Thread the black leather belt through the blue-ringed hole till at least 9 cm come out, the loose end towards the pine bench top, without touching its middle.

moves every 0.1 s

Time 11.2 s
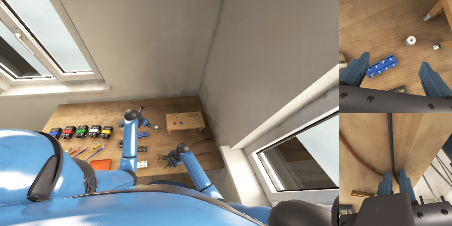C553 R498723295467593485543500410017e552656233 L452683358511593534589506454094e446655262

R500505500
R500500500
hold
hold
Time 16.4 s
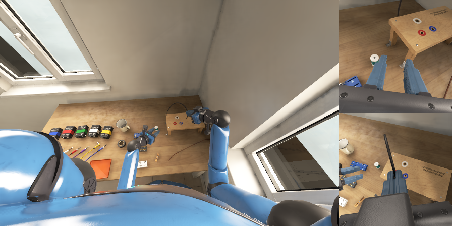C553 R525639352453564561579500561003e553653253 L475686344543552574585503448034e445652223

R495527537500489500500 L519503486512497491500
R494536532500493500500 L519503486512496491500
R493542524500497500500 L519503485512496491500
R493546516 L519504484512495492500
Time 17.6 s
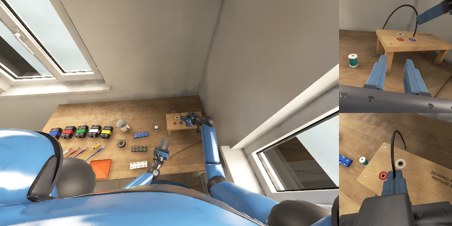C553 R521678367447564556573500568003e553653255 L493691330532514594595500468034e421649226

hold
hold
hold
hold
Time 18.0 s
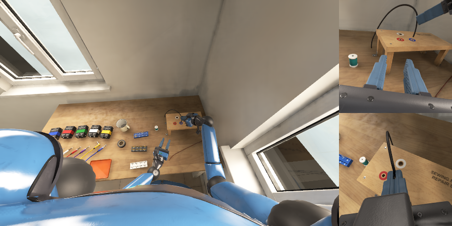C553 R521678367448564556573500568003e553653255 L493692330532514594595500468034e421649227

R500500500
R500501500 L502500501
R500502499 L506503504501499500500
R499505499 L512506507502497500500
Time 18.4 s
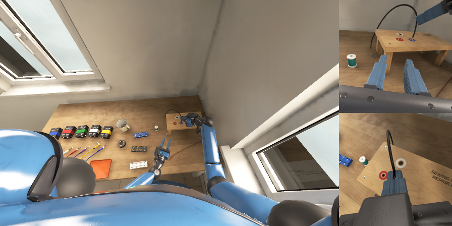C553 R521679367448564556573500568003e553653255 L495692331531512594595500469034e422650228

R499509500 L519508511502496499500
R500511500 L523511514503495499500
R501511499499500499500 L523512515504495499500
R502511498497500497500 L523511516504496500500
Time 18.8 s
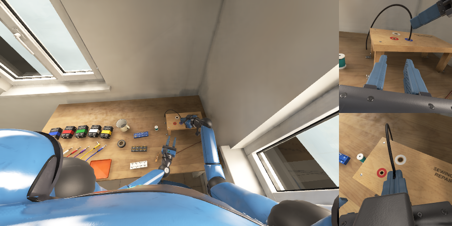C553 R521684366448566555573500568003e552653254 L505697337524507597597500476034e432654239

R502511497496500496500 L523511517503496500500
R502511497495500495500 L522510518503495499500
R502511497495500495500 L520509520502496499500
R503511497495500495500 L518508523502497500500
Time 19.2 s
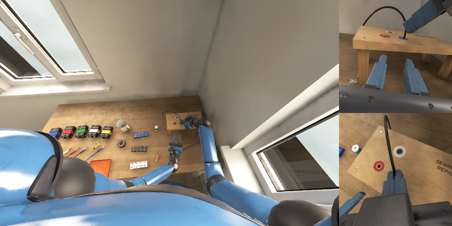C553 R522688365453572550573500568003e552652256 L514701345518502598598500482034e447656250

R503510498496500496500 L515506526502497500500
R502507499497500497500 L512504528
R501504499 L509503529500499499500
L507502529
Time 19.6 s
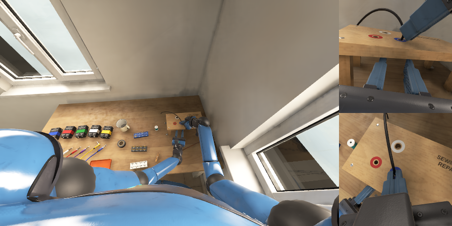C553 R523691365456576547573500568003e552652257 L520703359515500599599500485034e461654261

R500500499 L505500527
L504500523
L503500518
L502500512
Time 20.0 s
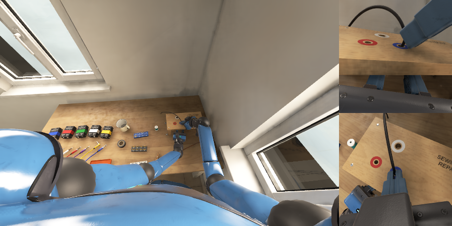C553 R523691364456576547573500568003e552652257 L522703368515500599599500485034e468651269

hold
L500500501
hold
L500499500500500500466
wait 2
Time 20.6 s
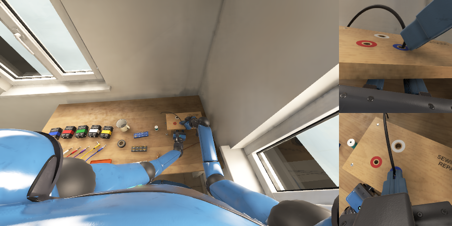C553 R523691365456576547573500568003e552652257 L522704369515500599599500485034e469650270

hold
hold
hold
hold
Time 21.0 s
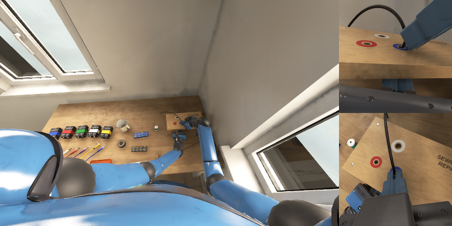C553 R523691365456576547573500568003e552652257 L522704369515500599599500485003e469650270

hold
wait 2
R500500500499500500527
hold
R500500499500500500500
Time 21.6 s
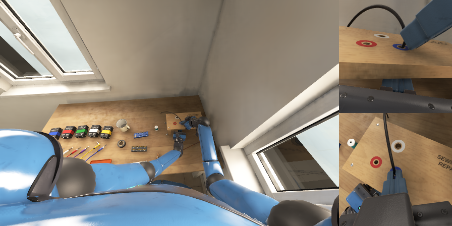C553 R523691365456577547573500568003e552652258 L522704369515500599599500485003e469650270

hold
R500499500
hold
hold
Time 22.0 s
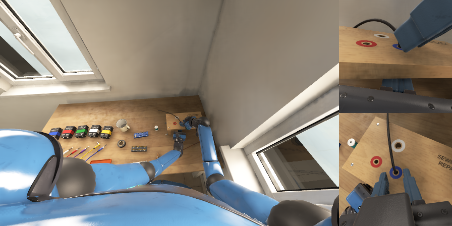C553 R523691364456577547573500568030e552652257 L522704369515500599599500485003e469650270

hold
R501497499
R505490494
R510483488 L500501499
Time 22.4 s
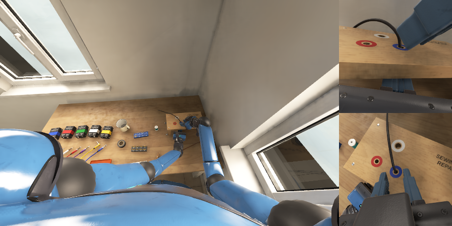C553 R523690364456577547573500568030e552652256 L522704369515500599599500485003e469650270

R514479483 L500506496498500501500
R516478479 L499511493496500501500
R517478476 L498515487494500501500
R517480475 L497517482492500501500
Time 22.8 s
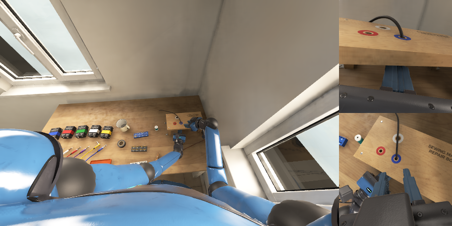C553 R530680354456576547573500568030e553654249 L521708366515506599599500485003e468651268

R517482474 L496514477492500501500
R517483474 L496509475493500501500
R515484475 L496506474493500501500
R513487479 L496506474493500501500
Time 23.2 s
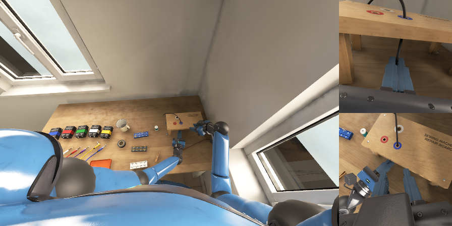C553 R538672343456576547573500568030e554655241 L520713356515518597599500485003e460654260

R510490485 L497507474493500501500
R507493490 L497506477493500501500
R503497495 L497505482494500501500
L498503487496500501500
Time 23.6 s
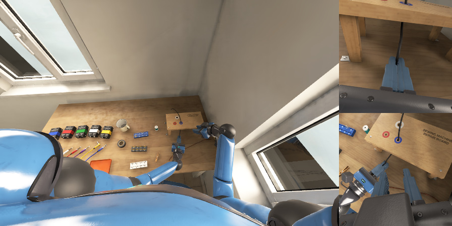C553 R541669338456576547573500568030e554655238 L518716345514528595599500485003e453655254

L499501494
hold
hold
hold
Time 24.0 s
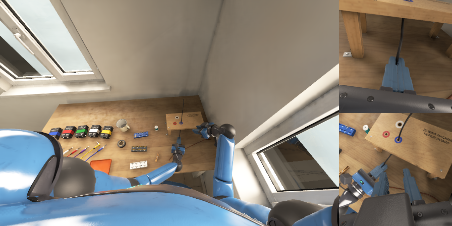C553 R541669338456577547573500568030e554655238 L518716344514530594599500485003e452655253

hold
hold
hold
hold
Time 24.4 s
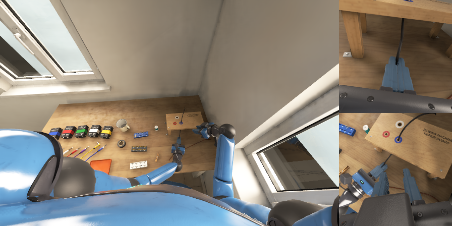C553 R541669338456577547573500568030e554655238 L518716344514529594599500485003e452655253

L500500499
hold
hold
hold
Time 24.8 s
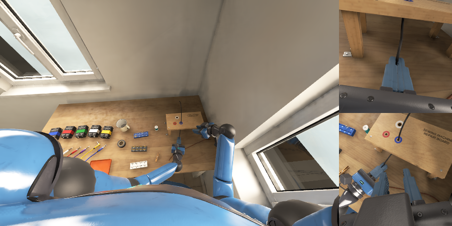C553 R541669338456577547573500568030e554655238 L518716344514529594599500485003e452655253

hold
hold
hold
hold
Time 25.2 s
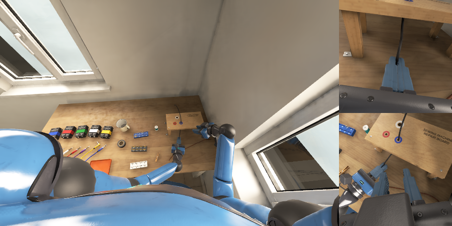C553 R541669338456577547573500568030e554655238 L518716344514529594599500485003e452655253

hold
hold
hold
hold
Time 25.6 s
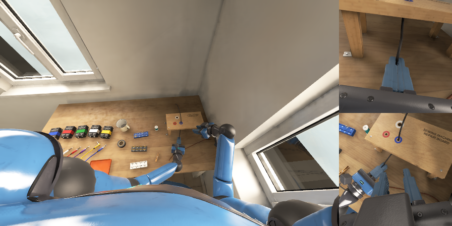C553 R541669338456577547573500568030e554655238 L518716344514529594599500485003e452655253

hold
hold
hold
hold
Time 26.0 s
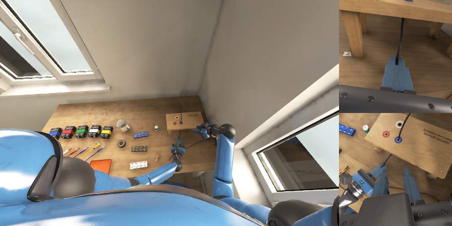C553 R541669338456577547573500568030e554655238 L518716344514529594599500485003e452655253

hold
hold
hold
hold
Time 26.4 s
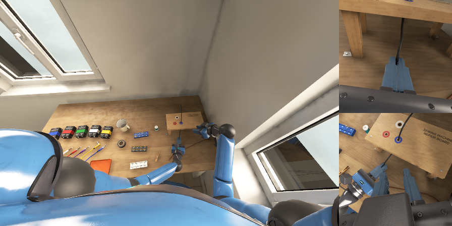C553 R541669338456577547573500568030e554655238 L518716344514529594599500485003e452655253

hold
hold
hold
hold
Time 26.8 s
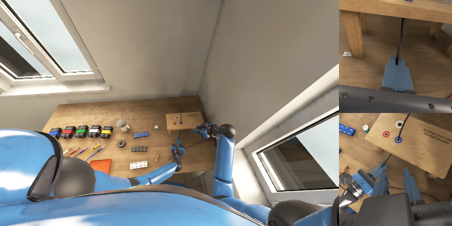C553 R541669338456577547573500568030e554655238 L518716344514529594599500485003e452655253

hold
hold
hold
hold
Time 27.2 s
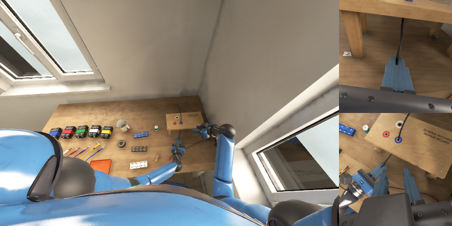C553 R541669338456577547573500568030e554655238 L518716344514529594599500485003e452655253

hold
hold
hold
L500499500500500500537
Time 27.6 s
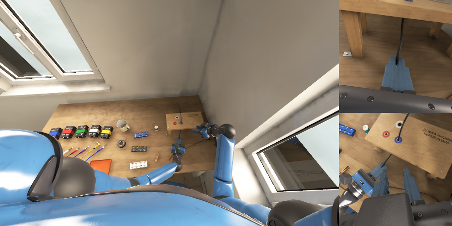C553 R541669338456577547573500568030e554655238 L518716344514529594599500485003e452655253

hold
hold
hold
hold
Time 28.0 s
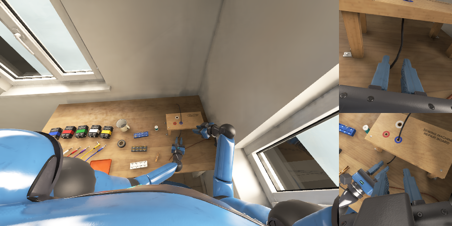C553 R541669338456577547573500568030e554655238 L518716344514530594599500485025e452655253

hold
L499499496
L498496487
L496492479
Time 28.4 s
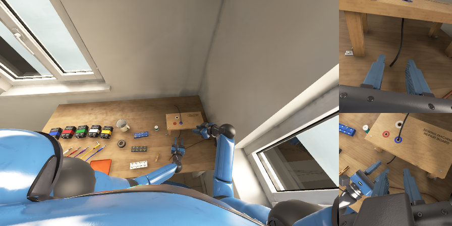C553 R541669338456577547573500568030e554655238 L517715341514530594599500485040e450656251

L494487474500502500500
L492485473500503500500
L491483476501504500500
L491483482501504499500
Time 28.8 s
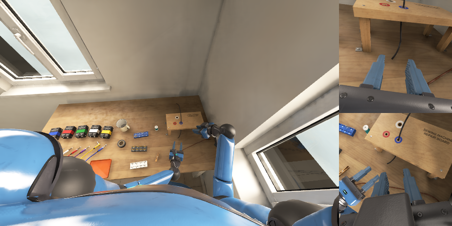C553 R541669338456577547573500568030e554655238 L514709330518529594598500481040e438655246

L493487487500504500500
L496492492500503500500
L498496497
hold
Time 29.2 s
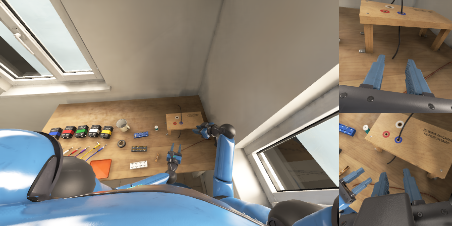C553 R541669338456577547573500568030e554655238 L512705326522529593597500477040e432654243

hold
L500500500
hold
hold
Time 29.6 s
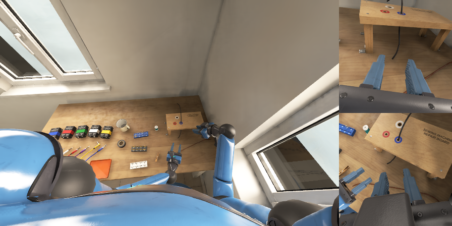C553 R541669338456577547573500568030e554655238 L512705326522529593597500477040e432654243

hold
hold
hold
hold
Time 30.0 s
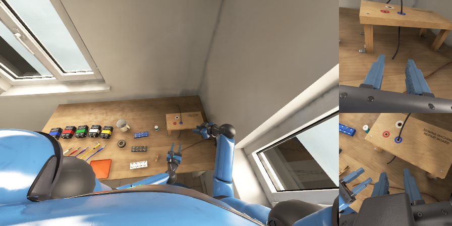C553 R541669338456577547573500568030e554655238 L512705326522529593597500477040e432654243

hold
hold
hold
hold
